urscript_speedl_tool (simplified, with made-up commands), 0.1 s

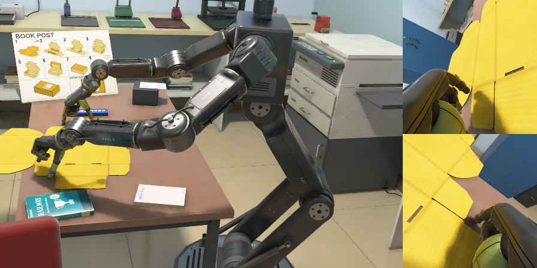R -422 745 1721, 10 100 2, -98 10 -15, 65, tips 15 -7 124, 15 101 125, 6 44 74, -10 40 66, -22 39 60. L -433 740 1334, -39 92 -7, 59 19 -78, 51, tips 14 -1 124, 15 -91 125, 6 -43 74, -10 -40 67, -21 -39 59. Base. Camera 762, 3 40 91, 100 -8 0

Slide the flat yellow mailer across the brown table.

right: speedl(in_tool([0.003, -0.008, 0.006, 0.00, 0.00, 0.00]), a=5)
right: rq_move(84)
right: set_thumb([0.000, 0.000, 0.000])
right: set_index([0.000, 0.000, 0.000])
right: set_middle([0.000, 0.000, 0.000])
right: set_ring([0.000, 0.000, 0.000])
right: set_little([0.000, 0.000, 0.000])
left: speedl(in_tool([0.010, 0.000, -0.002, 0.00, 0.00, 0.00]), a=5)
left: rq_move(124)
left: set_thumb([0.013, -0.016, -0.004])
left: set_index([0.000, 0.000, 0.000])
left: set_middle([0.000, 0.000, 0.000])
left: set_ring([0.000, 0.000, 0.000])
left: set_little([0.000, 0.000, 0.000])
set_base([0.000, 0.000, 0.00])
